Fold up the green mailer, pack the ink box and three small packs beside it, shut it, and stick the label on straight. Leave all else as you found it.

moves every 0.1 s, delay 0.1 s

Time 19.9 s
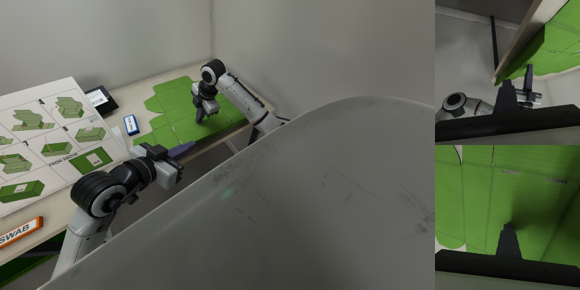C557 R474627367471595512554526420000e549592317 L477600317545553572415500553000e421603209 E463557

R507507485 L492499493495512511500
R508507480 L488498489492517516500
R508508478 L487497488491519517500
R509507478 L486496488491519517500
R509507477 L485496488491519518500
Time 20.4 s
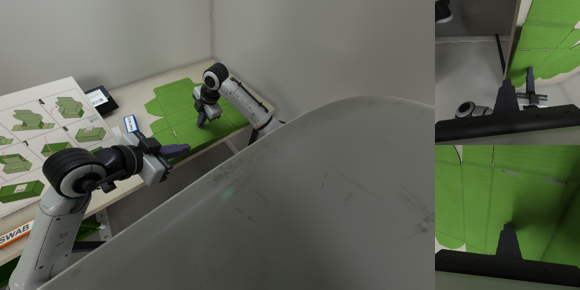C557 R477627359471595512554526420000e554595313 L471598312546571553433489574000e408590224 E463557

R509507477 L488497491492514514500
R509507478 L494498496496507506500
R509507478
R509507477
R507507481
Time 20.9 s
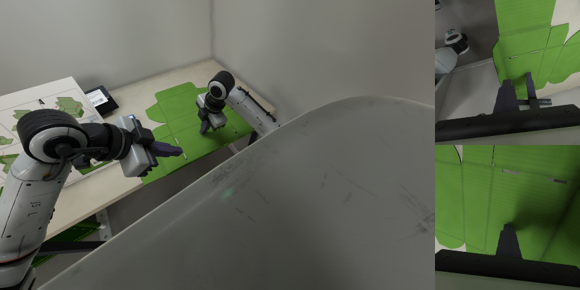C557 R481627350471595512554526420000e558598308 L467597309542582539449486585000e405583230 E463557

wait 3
R502507497
hold
L500501501
hold
hold
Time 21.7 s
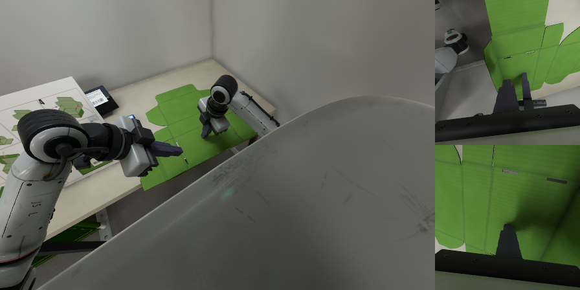C557 R482627345471595512554526420000e560599306 L468597309542582539449486585000e405583230 E463557

hold
R503491504497502499540e502490514 L507504512495499505540
R505475513495505500540e505478531 L514508523489499509540
R508469528491515503540e507471536 L517509527487499510540
R512473537485525504540e509468533 L516509525488499509540
R513475542483530505540e511465531 L514510523489499509540
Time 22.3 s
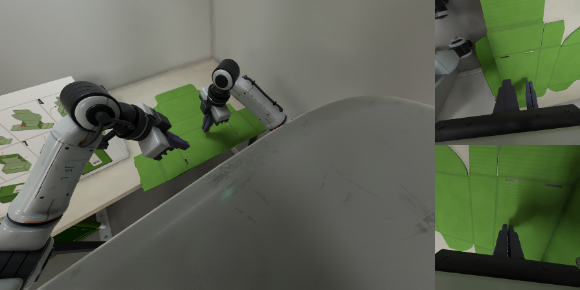C557 R485617353471596506540518410025e562587320 L473600318532591526449494586014e415573249 E463557

R513476544482532506540e505472524 L513514521490500508531e526476529
R514477545482533506535e494481517 L509523516493500506500e516483518
R513477545482533505500e488483515 L505531510497499504500
R512478544483532505500 L501539505499499502500
R513478545483532505500 L501542502500500500500
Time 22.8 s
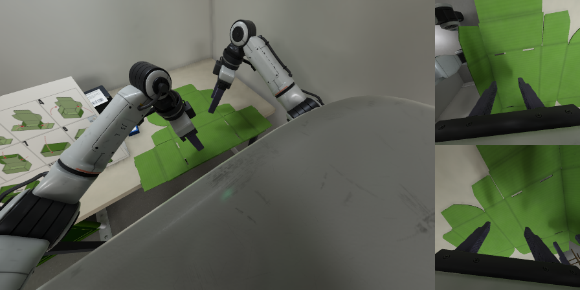C557 R492604378461592493480484403089e559575331 L479612326520597512449500586056e425568258 E463557

R513478546483533505500 L500536500
R512479543484531504500 L500527500
R507488526491519502500 L500517500
R502496509 L499509500501500500500
L499507500503500502500
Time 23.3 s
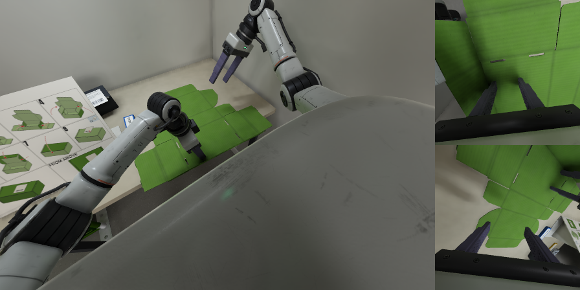C557 R497595396450586489442458430089e554564337 L479627327521597512449500586056e426573255 E463557

R500502501 L499507500506500505500
L499507500509500507500
R500501501500500500500 L499507500511500508500
L499507500512500508500
L499507500512500507500
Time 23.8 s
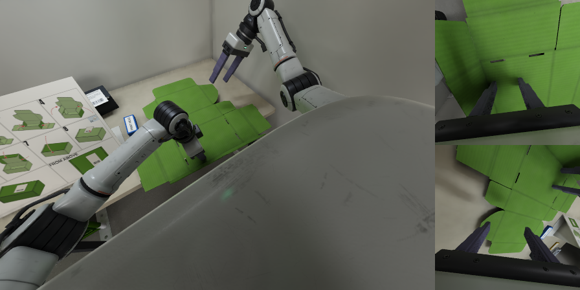C557 R497595397451587491441459430089e554564337 L479627327511596526450483585056e423574253 E463557

L499507501510500506500e498509492
L499506501507500505500e500508494
hold
hold
L499506501500500500500
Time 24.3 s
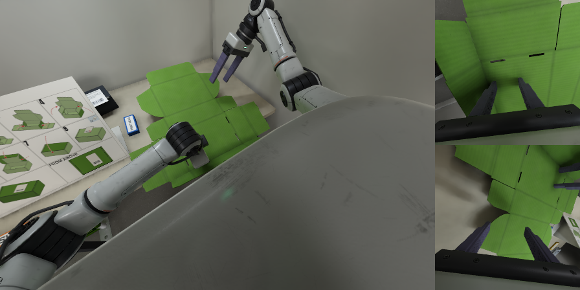C557 R497595397451587491441459430089e554564337 L479627327501591541452464580056e422577250 E463557

hold
hold
hold
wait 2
R499502502
hold
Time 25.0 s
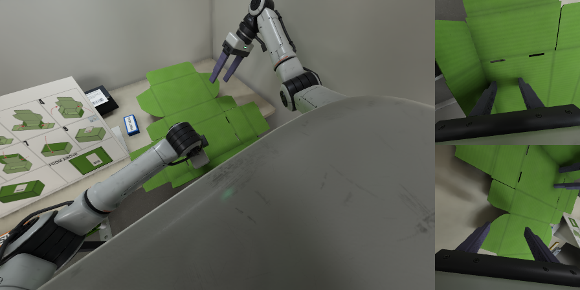C557 R497595397451587491441459430089e554564337 L479627327501591542452464580056e422577250 E463557

hold
hold
R499521502498503501500
R498541502495506503500
R497545501495507504500
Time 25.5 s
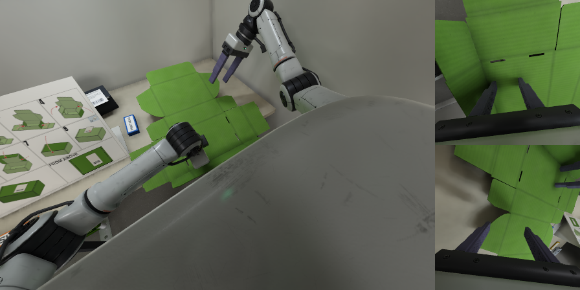C557 R497601397450586490440457433089e553567336 L479627327501591542452464580056e422577250 E463557

R495536500496506505500
R490525496496503510500
R487516491496502515500
R483508486496501517500
R478502482497500517500 L499506501499500499500
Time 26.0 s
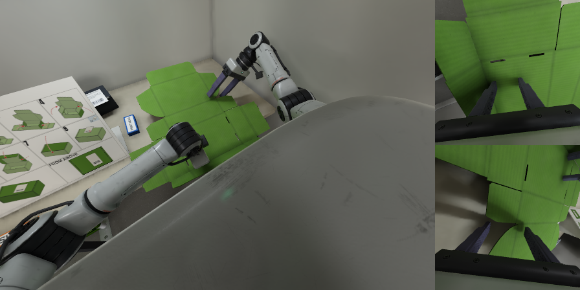C557 R493615395436576488443442441089e554575332 L479627327501591542452464580056e422577250 E463557

R476499481497500515500 L498506501496500498500
R478498482497500512500 L498507501493500495500
R487499489498500507500 L498507502487500492500
R494501494 L498508502483500489500
L498508502481500487500
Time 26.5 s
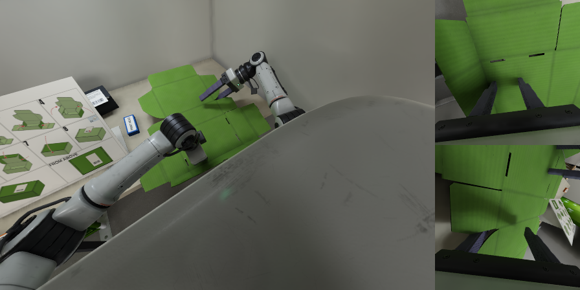C557 R483614387420558485458428444091e554584325 L479627326508595531451476584056e422576252 E463557

L498509501482500488500
R498500499 L499510501488500492500
hold
hold
hold
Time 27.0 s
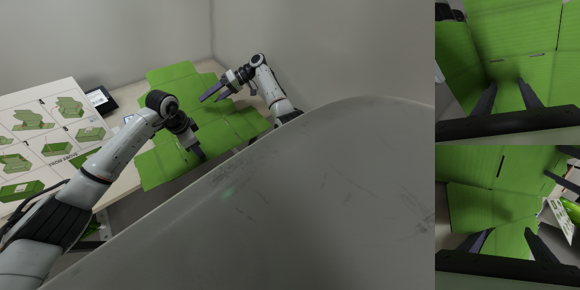C557 R482615386419557485459427445090e553585324 L479626327523597509449504586055e426571257 E463557

R500493499501496498500
R502486496503491497500
R506484491507487498500
R511487486511484501500
R514489482515482502500e516501497
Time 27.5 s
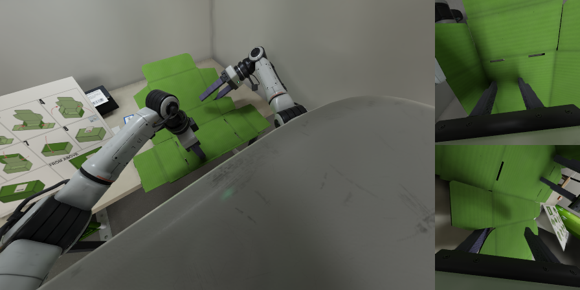C557 R484610383423560477467433434090e555582327 L478626327522597510449503586055e426571257 E463557

R516491479516481503500
R518498478517479505500
R519506479518477506500e523501494
R519509479519476506500e530496495
R518510480518478506500e528496494
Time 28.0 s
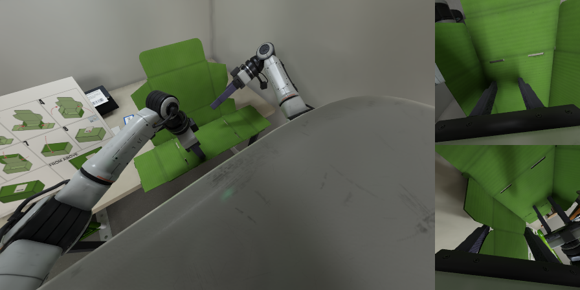C557 R494608372428562469503458409090e567583323 L478627327522597510449503586056e426572256 E463557

R511509486510486503500
hold
hold
hold
R500508505504495502460
